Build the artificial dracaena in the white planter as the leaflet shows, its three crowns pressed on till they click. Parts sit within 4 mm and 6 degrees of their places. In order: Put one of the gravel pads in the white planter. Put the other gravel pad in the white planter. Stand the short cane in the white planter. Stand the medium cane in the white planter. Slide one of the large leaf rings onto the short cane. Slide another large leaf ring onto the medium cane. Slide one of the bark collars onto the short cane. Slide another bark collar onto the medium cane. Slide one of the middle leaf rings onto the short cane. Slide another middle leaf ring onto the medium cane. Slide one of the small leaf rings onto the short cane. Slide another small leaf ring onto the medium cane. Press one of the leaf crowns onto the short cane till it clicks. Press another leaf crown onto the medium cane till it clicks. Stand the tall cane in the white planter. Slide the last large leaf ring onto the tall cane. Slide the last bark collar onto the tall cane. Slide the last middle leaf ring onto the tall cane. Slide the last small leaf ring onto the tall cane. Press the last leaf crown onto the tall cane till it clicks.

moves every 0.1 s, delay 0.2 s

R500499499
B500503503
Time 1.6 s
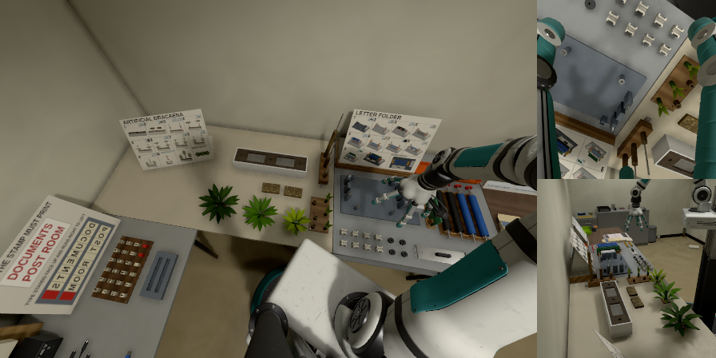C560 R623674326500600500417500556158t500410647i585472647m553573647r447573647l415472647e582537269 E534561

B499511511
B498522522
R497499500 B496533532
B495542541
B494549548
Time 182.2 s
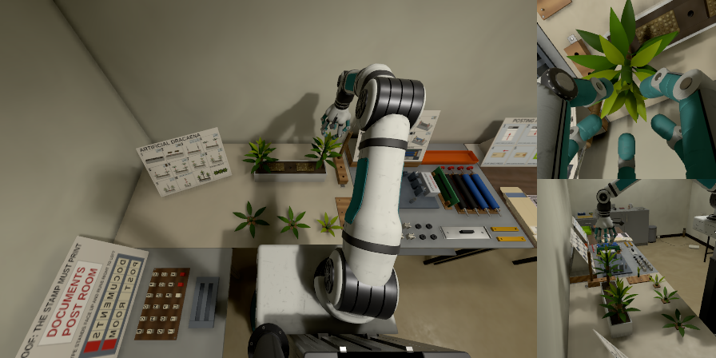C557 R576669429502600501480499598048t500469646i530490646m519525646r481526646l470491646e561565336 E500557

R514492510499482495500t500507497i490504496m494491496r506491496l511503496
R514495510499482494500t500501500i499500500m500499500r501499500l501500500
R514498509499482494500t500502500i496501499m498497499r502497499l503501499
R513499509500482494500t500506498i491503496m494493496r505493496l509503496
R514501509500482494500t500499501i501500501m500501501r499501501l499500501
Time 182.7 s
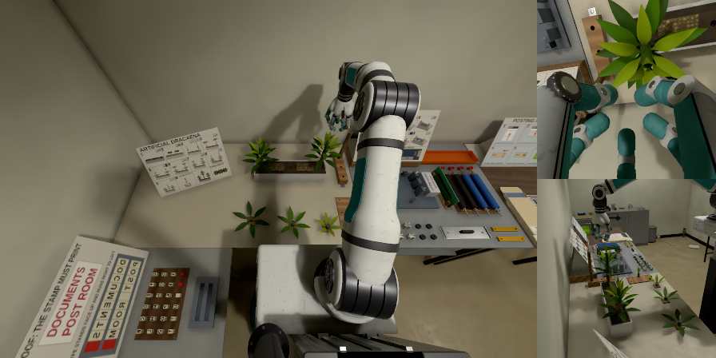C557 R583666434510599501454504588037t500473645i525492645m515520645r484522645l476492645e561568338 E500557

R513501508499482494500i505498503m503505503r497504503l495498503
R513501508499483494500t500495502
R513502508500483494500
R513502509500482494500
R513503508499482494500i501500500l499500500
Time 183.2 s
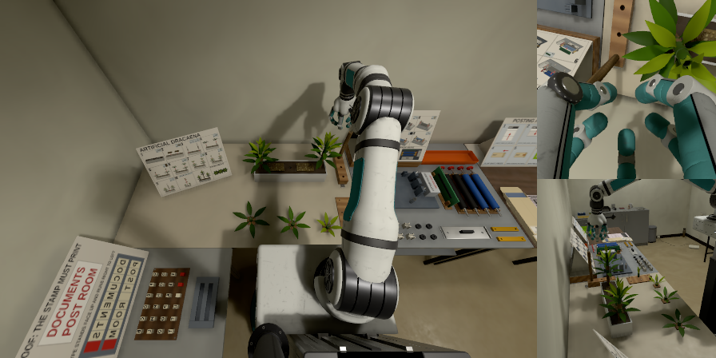C557 R591667440521598505426512566041t500471646i527491647m516523647r483523647l473491647e562572341 E500557

R514504508499482494500
R514505508500482494500
R513506508500483495500
R513507508499483495500
R513510508499482494500
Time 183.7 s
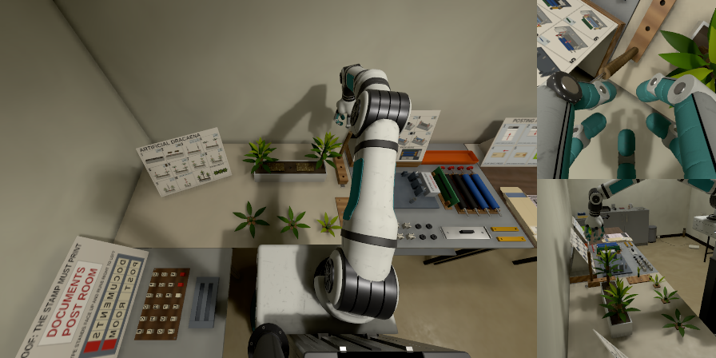C557 R597669444528595511411521540041t500471646i527491647m517523647r483523647l473491647e563575342 E500557

R513513507500483494500
R511516505500488496500
R508517503500493498500
R505511502
hold
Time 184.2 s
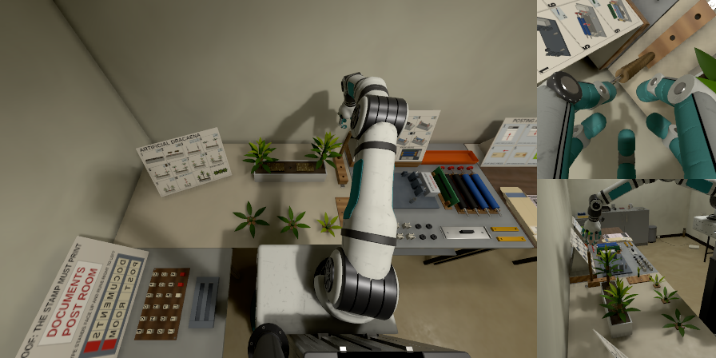C557 R604677449532593518406529514042t500471646i527491647m517523647r483523647l473491647e565580344 E500557

hold
hold
R500499498
hold
R502503499
R506510500501499499500
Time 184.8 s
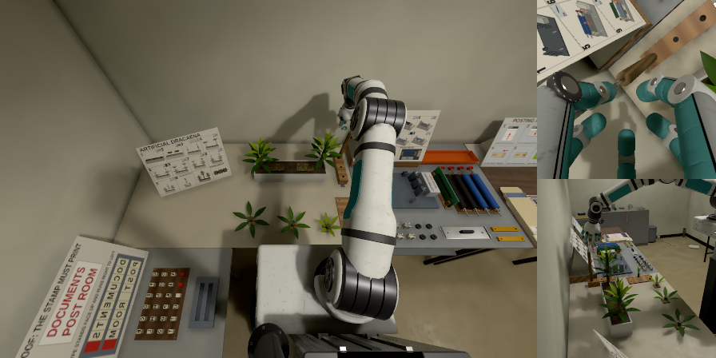C557 R604679449532593519405530513042t500471646i527491647m517523647r483523647l473491647e565582345 E500557

R510519502
R513527505
R513531506
R510530504
R507524502
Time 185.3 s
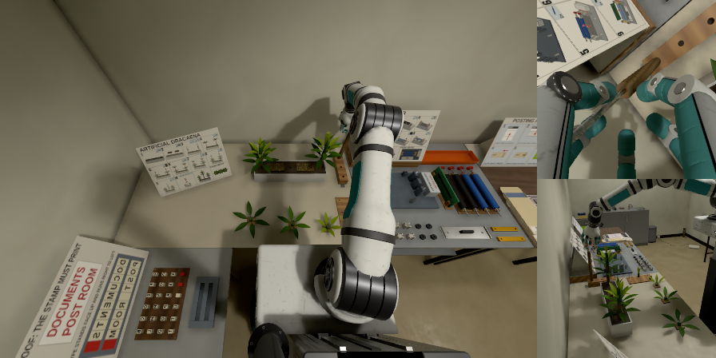C557 R608686451532593519406530513042t500471646i527491647m517523647r483523647l473491647e567589347 E500557

R504519501
R502512500
R501505499
hold
hold
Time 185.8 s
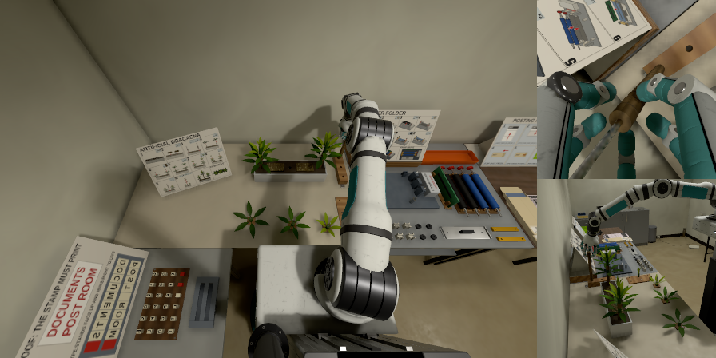C557 R612699453532593519406530513042t500471646i527491647m517523647r483523647l473491647e569600349 E500557

Rt500503500i496501500m498497500r502497500l503501500
Rt500506500i493502500m496494500r504494500l507502500
Rt500509500i490503500m494491500r506492500l510503500
Rt500510501i489504500m493491500r507491500l511504500
Rt500510500i494502499m496495499r504495499l506502499
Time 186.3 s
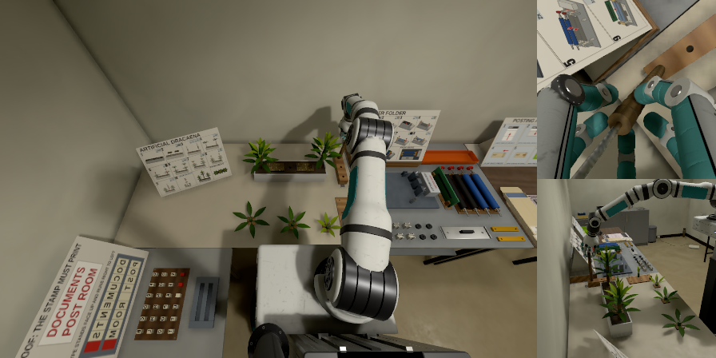C557 R612699453532593520406530513033t500475646i523492647m514520647r485520647l476492647e569600349 E500557

Rt500505500i494502499m498497499r504495499l503501499
Rt500503497i494502497m496494496r503495497l507502496
R500499499t500507495i488504493m491488492r508489493l514504493
Rt500512492i483506489m488483488r511484489l519506489
Rt500513493i483506489r511485489l519507489
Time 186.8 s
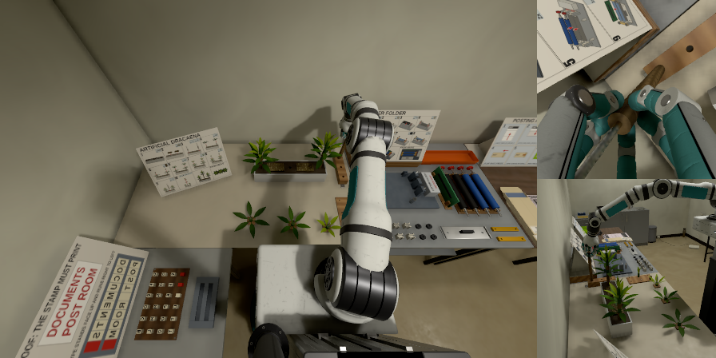C557 R612700453532593519406530513019t500482647i515495647m510514647r490514647l483494647e569600349 E500557

Rm488484489
hold
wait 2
R500487499
R500475499
R500466499
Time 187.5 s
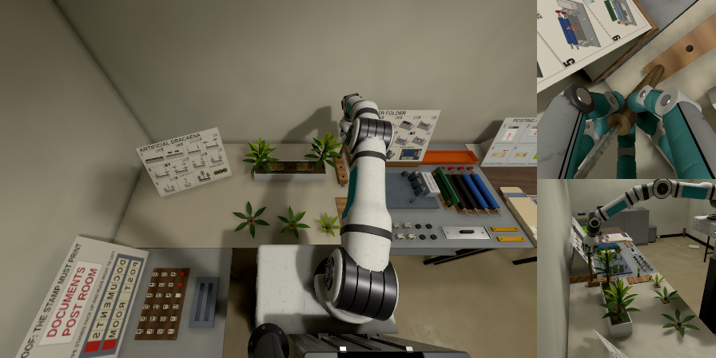C557 R612700453532593519406530513018t500483646i515495646m510514646r490513646l483494647e569600349 E500557

R498463499
R493457501
R487453503
R478453505
R469457506
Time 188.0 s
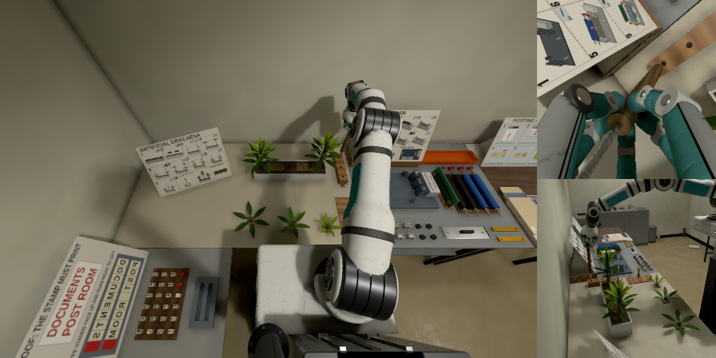C557 R610680453532593520406530513017t500483646i515495646m510513647r490513646l483494647e567587346 E500557

R461462505
R457467504
R454473500
R452477497
R450482493
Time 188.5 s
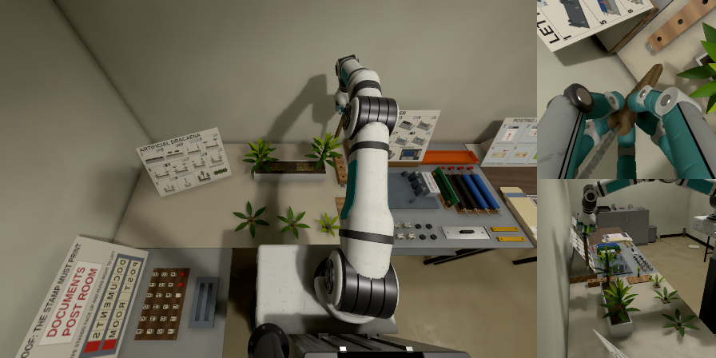C557 R593661456533592520406531513017t500483646i515495646m510513647r490513646l483494647e560581345 E500557

R450486489
R450490484
R451493480
R452498476
R455503472
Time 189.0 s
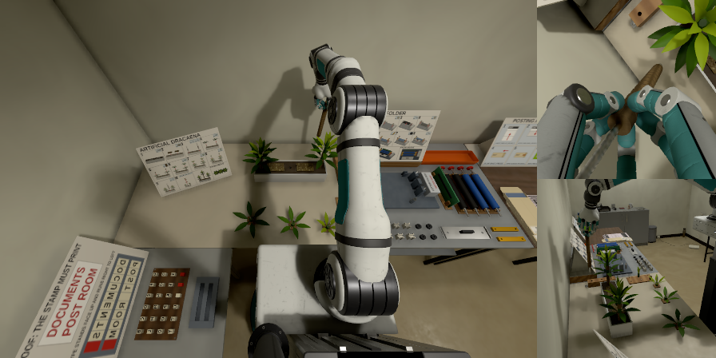C557 R566652452533592520406531513017t500483646i515495646m510513647r490513646l483494647e548570340 E500557

R458510469
R463516467
R468524467
R474532469
R482539476
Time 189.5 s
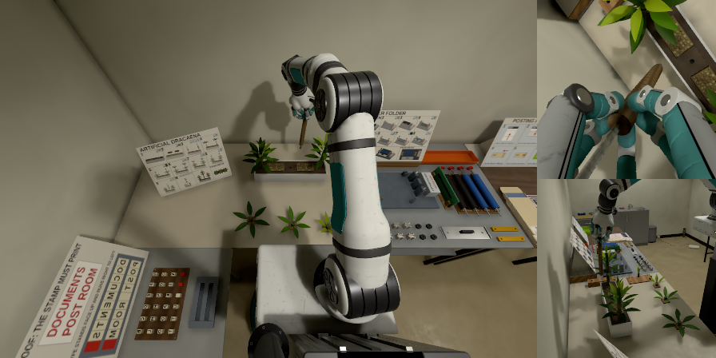C557 R541657436533592520406531513017t500483646i515495646m510513647r490513646l483494647e536558331 E500557

R490542483
R496538490
R500528495
R501514498
hold
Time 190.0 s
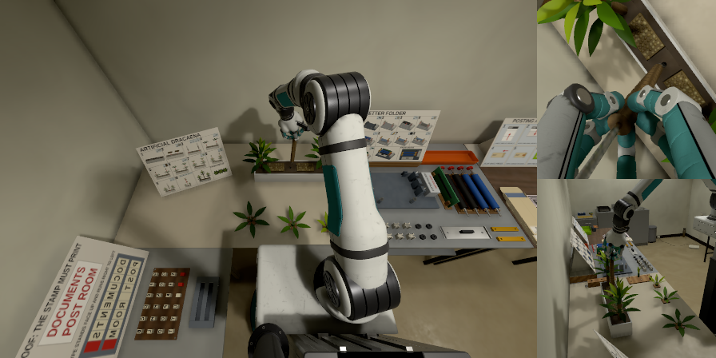C557 R534677427533592519406531513017t500483646i515495646m510513647r490513646l483494647e533561332 E500557

hold
hold
Ri484507490m488485489l519506488
hold
hold
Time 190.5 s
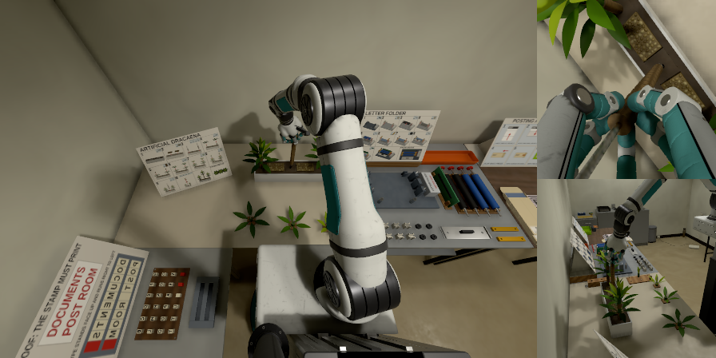C557 R533680427533593519406531513017t500483646i515495646m510513647r490513646l483494647e533563334 E500557

R502498500
hold
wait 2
R501500499499500501500
R501502500499500502500
R501504500
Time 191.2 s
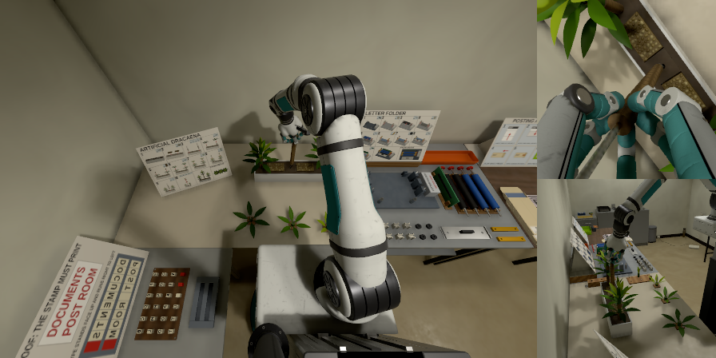C557 R534680427533593519406531513017t500483646i515495646m510514647r490513646l484494646e533563334 E500557

R501506499500500501500
R501508499
R501509499
R501506499
hold
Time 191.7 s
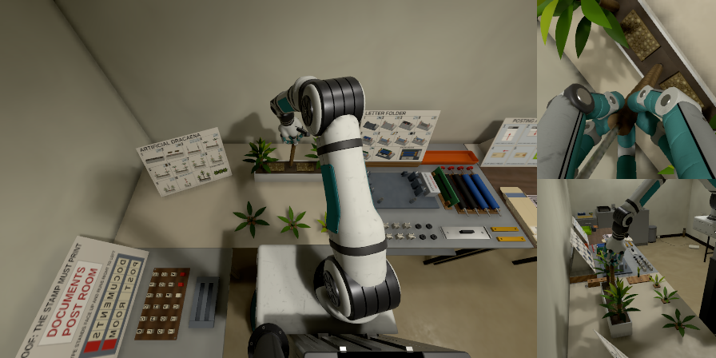C557 R534684427531593518405529512017t500483646i515495646m510514647r490513646l484494646e533565336 E500557

hold
hold
R501504498
R501510498
R501511499
R501508500
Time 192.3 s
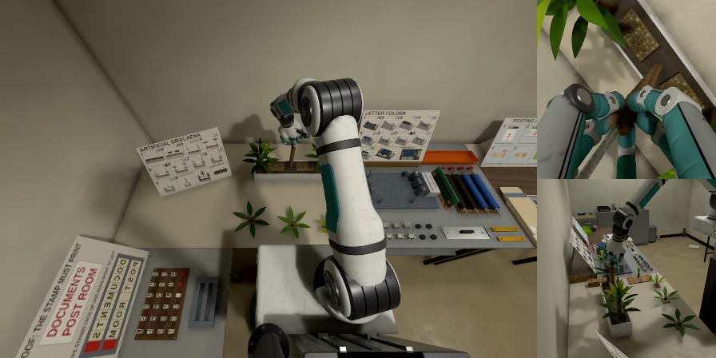C557 R534686427531593519405529512017t500483646i515495646m510514647r490513646l484494646e533566336 E500557

R501504499
R501502498t500510494i488505493m490489492r508489492l514505492
R501501499t500503498i496502498m497496498r503496498l505502498
R501500499t500499500i501500500m501500500r500501500l499500500
hold
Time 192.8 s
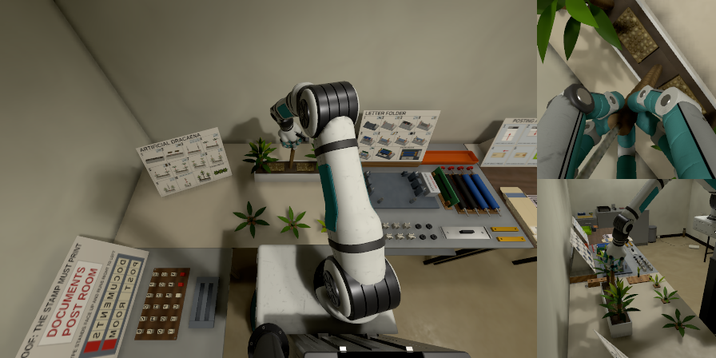C557 R534691427531593518405529512018t500483646i515495646m510514647r490513646l483494647e533568337 E500557

Rm500501500r500501500
Rt500499500i501500500m500501500l500500499
Rt500497499i503499499m502502499r498502499l498499499
Rt500493499i508497499m504506499r495506499l494498499
Rt500491500i510497500m506508500r494509500l490497500
Rr495507501l492498501
Rl496499501
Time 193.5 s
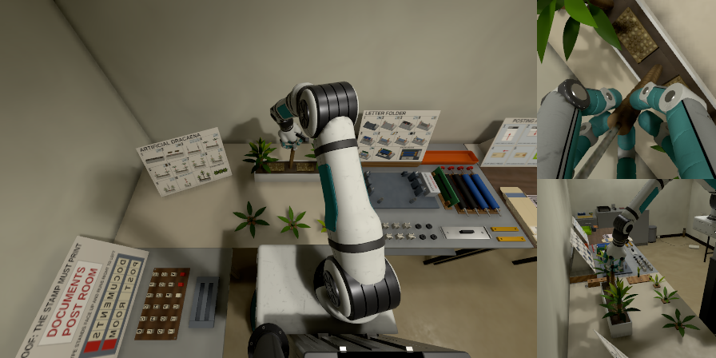C557 R534691427531593518405529512030t500476646i521493646m513518646r487518646l478493646e532569338 E500557

Rr499501500l499500500
hold
hold
R498488497
R493475494
R489463492
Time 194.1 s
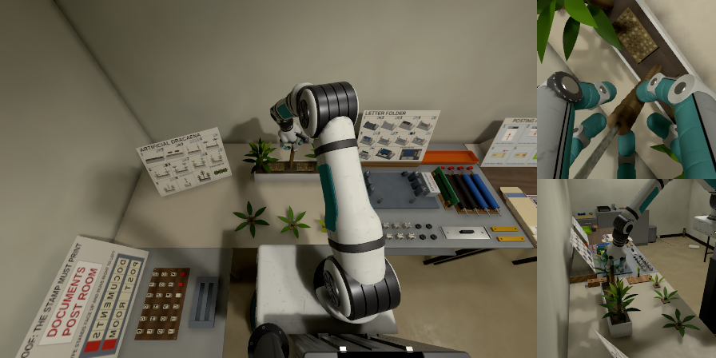C557 R534691427531593518405529512042t500471646i527491647m517524647r483523647l473491646e532569338 E500557

R487458490t500501500i498500500m499498500r501499500l501500500
R488462491t500505500i495501500m497495500r503496500l504501500
R490472491
R490485488499501501500t500505500i495502500m497496500r503496500l505502500
R486498481499501502500t500502499i497501498m497497498r502497498l503501498
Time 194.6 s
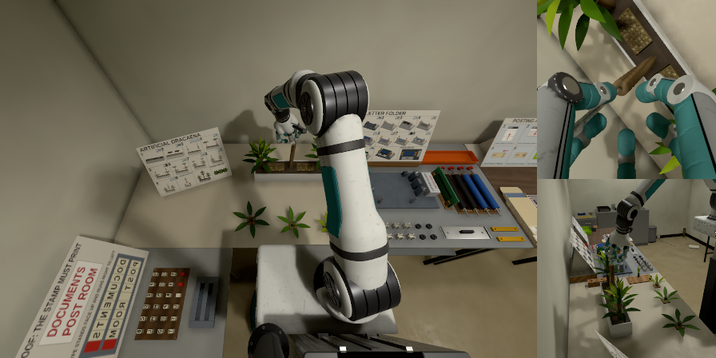C557 R528673424531593519405529512039t500473646i526491647m516522647r484522647l474491647e531558330 E500557

R481510472498501503500t500508497i489504495m492490495r507490495l511504495
R478519465498501504500t500501500i499500500m499499500r501499500l502500500
R477525462498502505500t500503499i496502499m497496498r502497499l504501499
R477527462498502505500t500497502i504499503m503504503r497504503l496499503
R478529463497502505500m503503502
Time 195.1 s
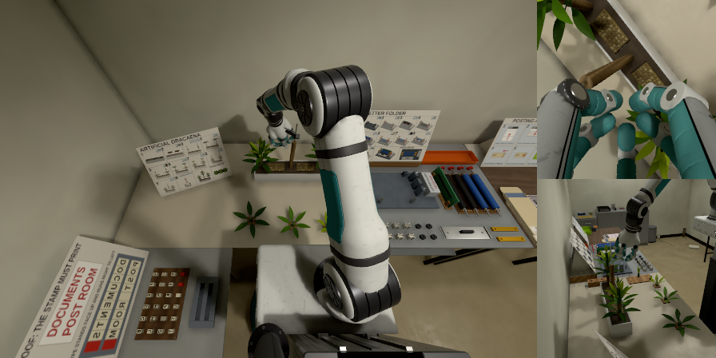C557 R517676410526595516404524513021t500480645i517494645m510514645r489515645l482494645e528553324 E500557

R478530463497502505500l497499502
R479531463497502505500
R479531463497502506500m500501500
R479531463497502506500
R479531464497502506500
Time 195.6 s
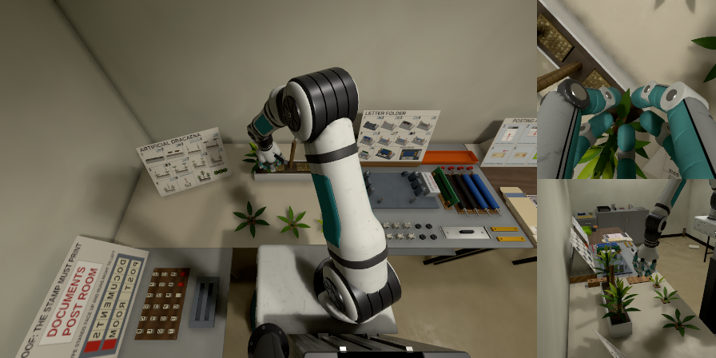C557 R506691392520597511403518516028t500478647i520494647m513517647r487518647l479493647e523554323 E500557

R479532465497502505500
R480533465498502505500
R480534464498502506500
R480534465498502506500
R481534466497502505500
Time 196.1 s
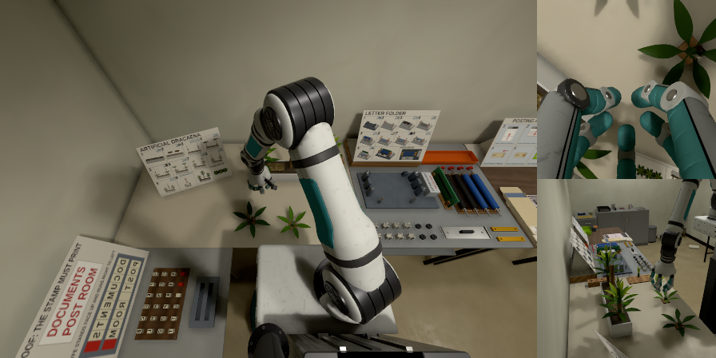C557 R493711371510599505402509520028t500478647i520494647m513518647r487518647l479493647e513561324 E500557

R482535468497502505500
R484535471498502505500
R487534476499501504500
R492529485
R498522493499500502500
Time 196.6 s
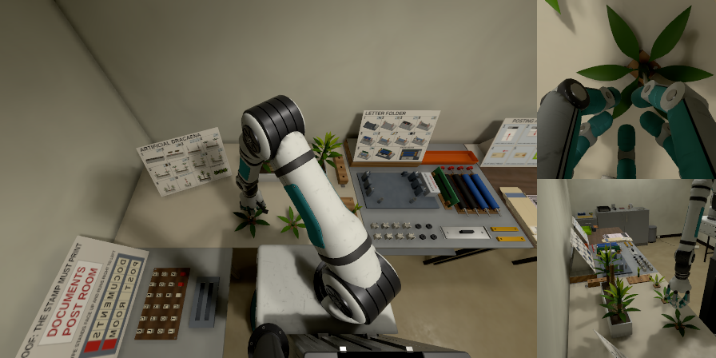C557 R483728356502600501403502523028t500478647i520494647m513518647r487518647l479493647e504570326 E500557

R500511498
R501503499
hold
hold
R499510501
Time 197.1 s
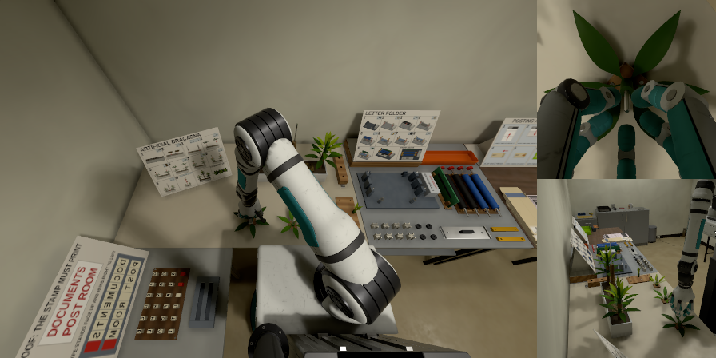C557 R481738352500600500403500523028t500478647i520494647m513518647r487518647l479493647e500578328 E500557

R498520503
R498522502
R500518500
R501516499
R501515499
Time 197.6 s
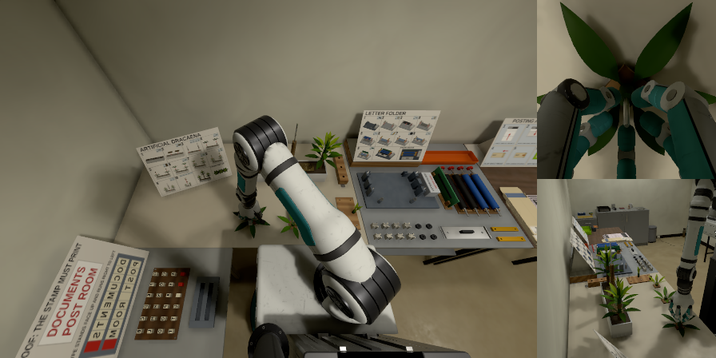C557 R480747353500600500403500523028t500478647i520494647m513518647r487518647l479493647e498586330 E500557

R501512499
R501508499
R501504499
hold
hold
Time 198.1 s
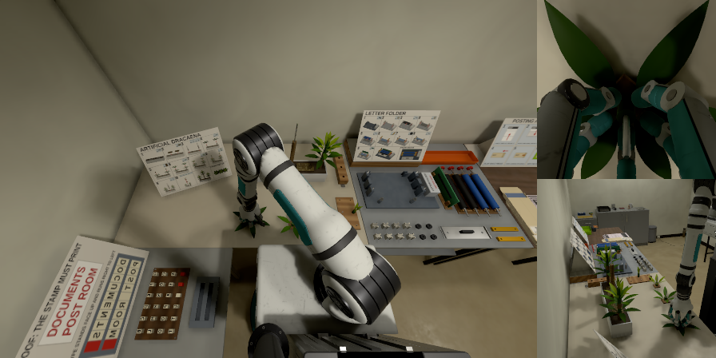C557 R480753353500600500403500523027t500479646i520494647m513518647r487518647l479493647e497592332 E500557

Rt500501501i498501500m499498500r501498500l502501500
Rt500504501i495502500m497496500r503495500l505502500
Ri495502500m497496500
Rt500505500i494502500m497496500r504495500l505502500
Rt500505500i495501500m497495500r504495500l505502500
Rt500502499i497501498m498497498r502497498l503501498
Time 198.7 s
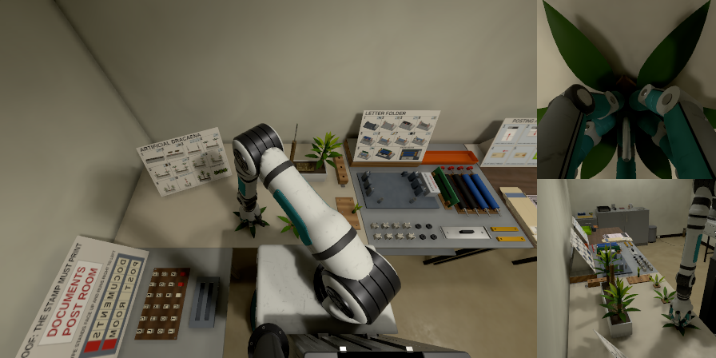C557 R480753353500600500403500523019t500483647i516495647m510514647r489514647l483495647e497592332 E500557

Rt500504497i492502495m496494496r505493495l507502496
Rt500508495i488504492m493491493r508489491l511503493
Rt500509495i487504492m493491493r508489492l512504493
hold
Ri488505493
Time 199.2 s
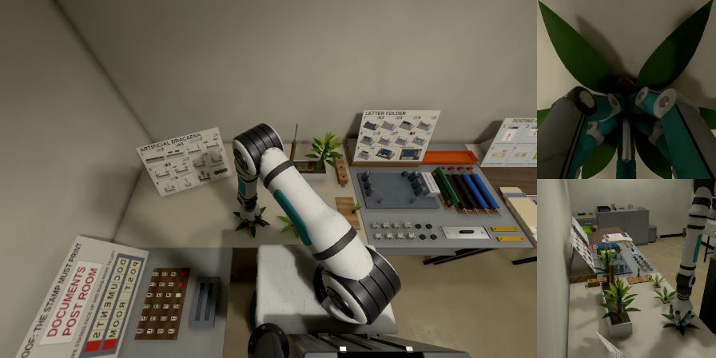C557 R480753353500600500403500523013t500486646i513495646m508511646r491512646l486496646e497592332 E500557

Ri489505493
hold
R501497499
R501487499
R501476499
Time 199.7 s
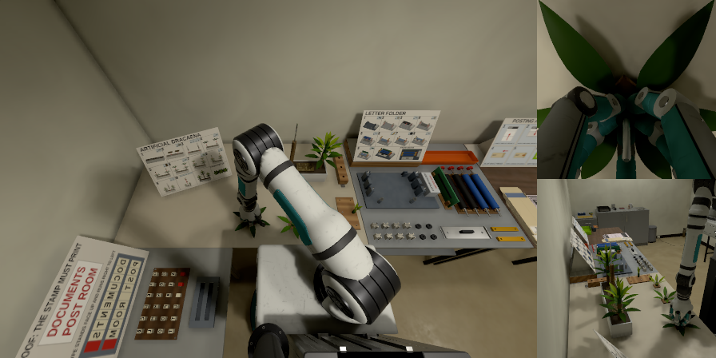C557 R480753353500600500403500523012t500486646i513495646m508511645r491512646l486496646e497592332 E500557

R501469499
R501466500
R500465500500500499500
R501465500
R504464504500499500500
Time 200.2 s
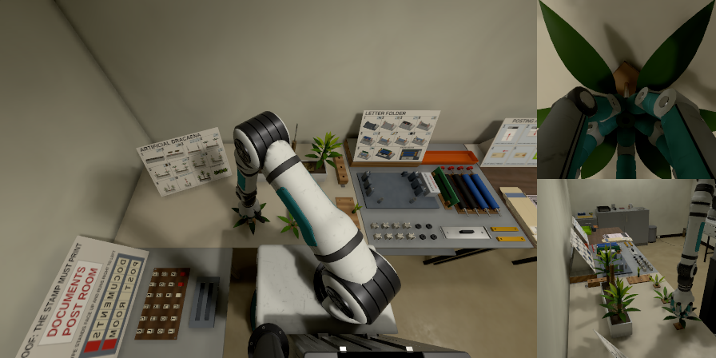C557 R480739353499600500403499523012t500486646i513496646m508511645r491512646l486496646e499581329 E500557

R508461510500498500500
R513457516500497500500m495492495r508489492l512503493
R516454521500497500500
R518454524500497500500
R519455525500496500500
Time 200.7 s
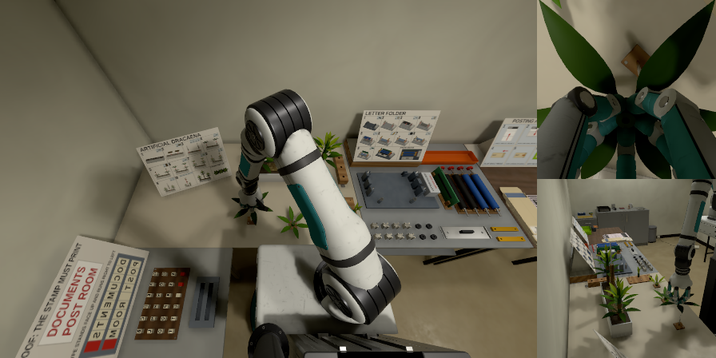C557 R484718359500600501402500520012t500486646i513496646m508511645r491512646l486496646e507565324 E500557

R520456526500496500500
R521456527500496500500
R521457528500495500500
R521457529500495500500
R522458530500496499500
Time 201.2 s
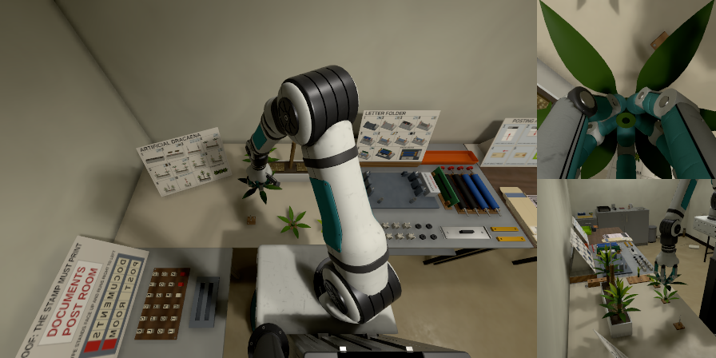C557 R494695373499600501401499513012t500486646i513496646m508511645r491512646l486496646e521551318 E500557

R523459530500496499500
R523461530500496500500
R524461531500495500500
R525462532500495500500i489506493
R525462533500496500500
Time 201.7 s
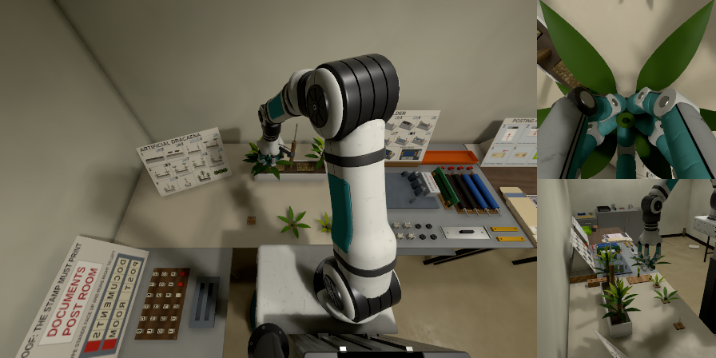C557 R505673390499600500400499505012t500486646i513496646m508511645r491512646l486496646e531545315 E500557

R525464533500496500500
R526466534501496500500
R527468535501496500500
R527469536500496500500
R528473537500496500500t500509494r507489492
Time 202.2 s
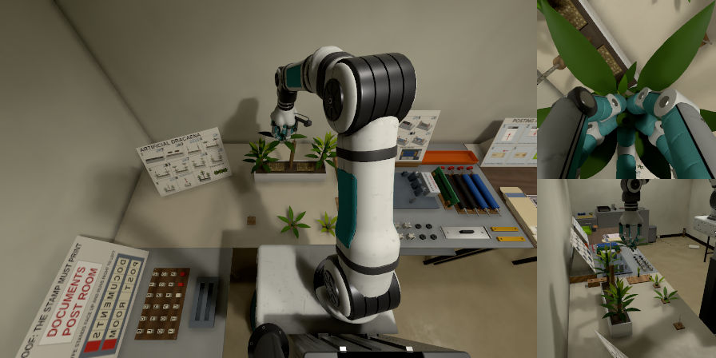C557 R518654408498600501400498496012t500486646i513496646m508511645r491512646l486496646e538546317 E500557

R528478537500497500500
R524488530501498500500
R518498522501498500500
R510509511
R504514503
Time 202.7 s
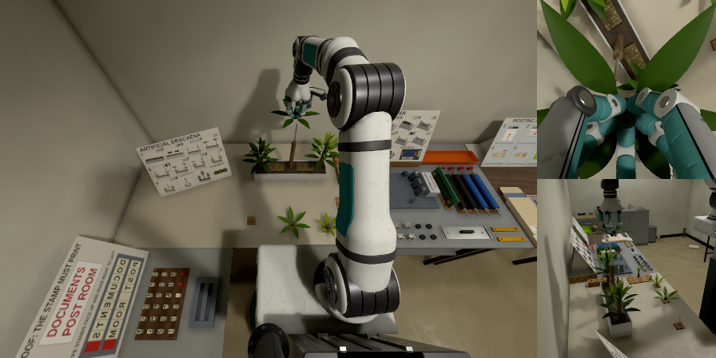C557 R531643427498600500400498490013t500486645i513496646m508512645r491512646l486496646e542554327 E500557

R501510499
hold
hold
hold
R504506496501499499500
